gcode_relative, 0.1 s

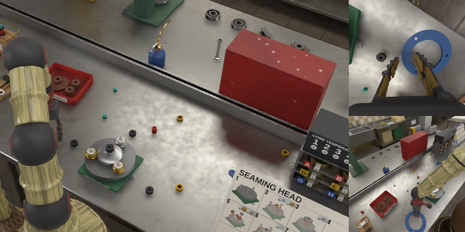R 312 419 40, 0 0 -100, -68 73 0, 50. Base. Camera -287 -689 1467, 52 44 -73, 68 -73 5

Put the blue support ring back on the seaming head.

G91 G1 X-0.1 Y0.4 Z-3.6
